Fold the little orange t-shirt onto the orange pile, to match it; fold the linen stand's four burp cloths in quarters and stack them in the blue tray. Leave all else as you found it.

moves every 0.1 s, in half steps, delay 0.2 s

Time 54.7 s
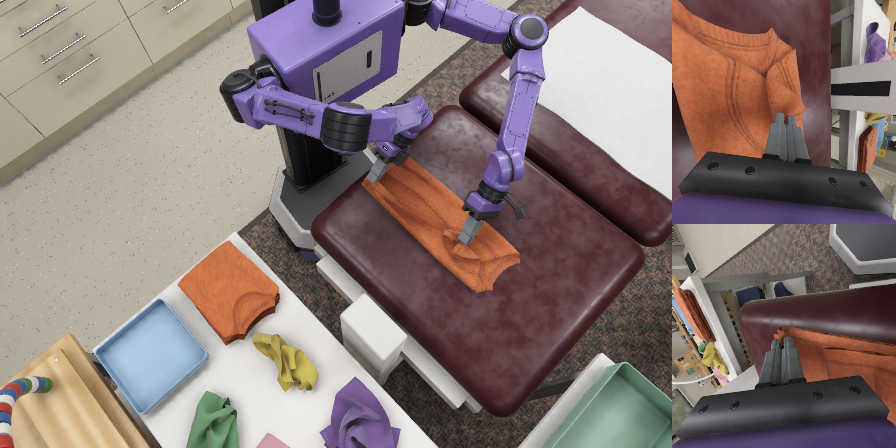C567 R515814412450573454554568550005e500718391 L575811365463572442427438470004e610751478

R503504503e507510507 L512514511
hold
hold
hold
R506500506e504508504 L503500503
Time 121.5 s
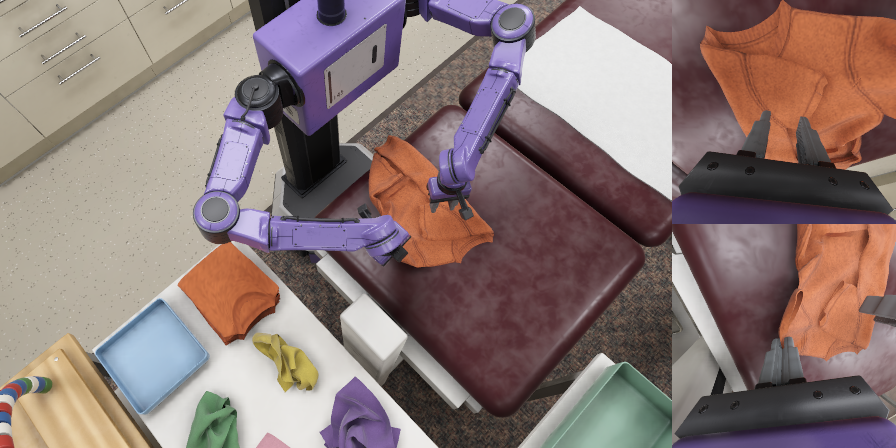C567 R528801355523595521569469565005e433741352 L557807383500600501401500487037e589729454

L488534483
L494534492
L496534493
L493532493
L497522497
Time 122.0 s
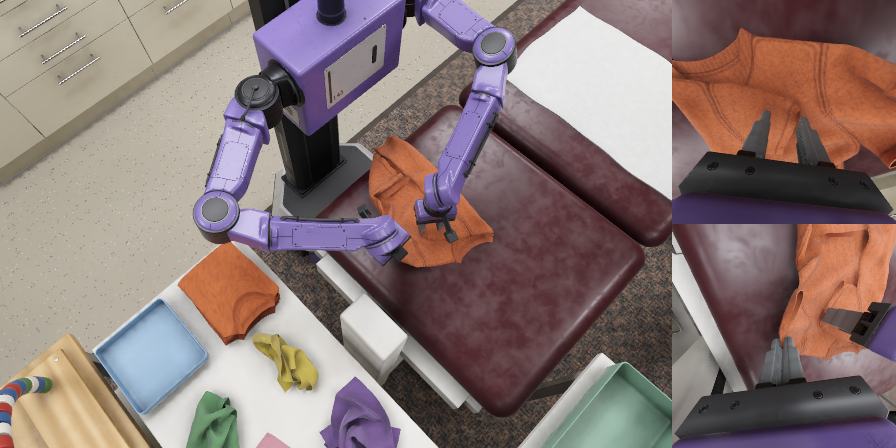C567 R529801356523595521569469565005e433741352 L552815375500600500401500489037e583735448

L501510499500500500494
L507502501
L507500501500500500492
L508500500
L508500500500500500494
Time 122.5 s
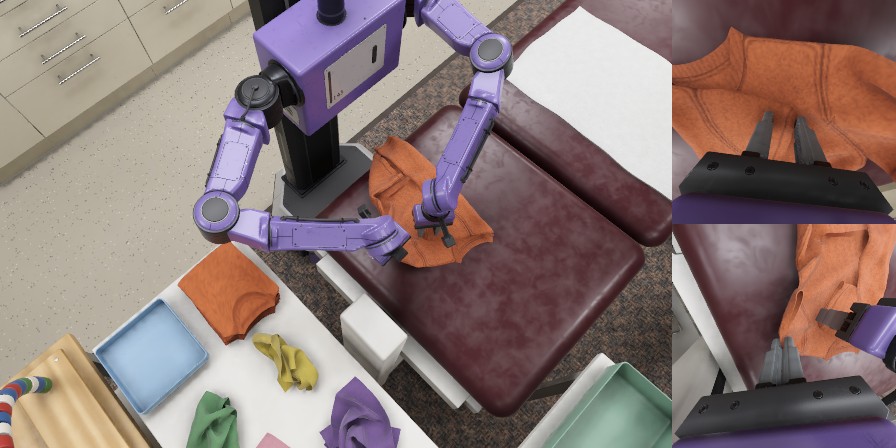C567 R529801356523595521569469565005e433741352 L552818375500600500401500489023e583737448

L508500500
L509500503500500500494
L507500501
L507500501500500500494
L504500501500500500494
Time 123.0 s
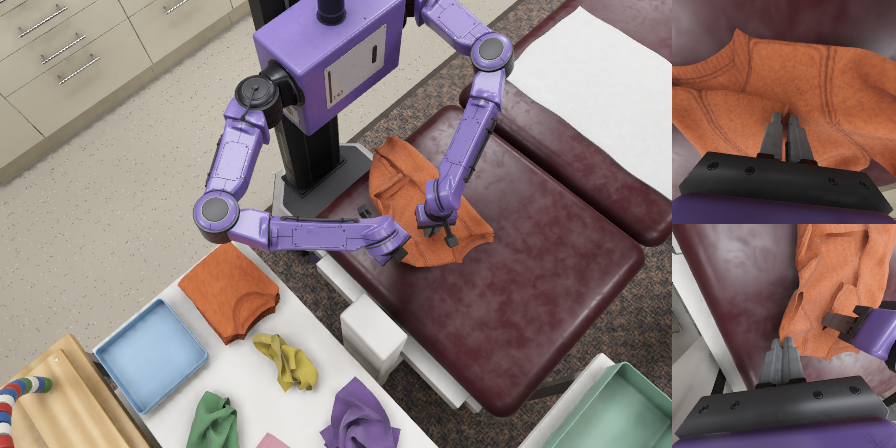C567 R528801356523595521569469565005e433741352 L554818375500600500401500489011e584737449

L504500501
hold
L506498503
L516482512500496500500
L527466523500492500500
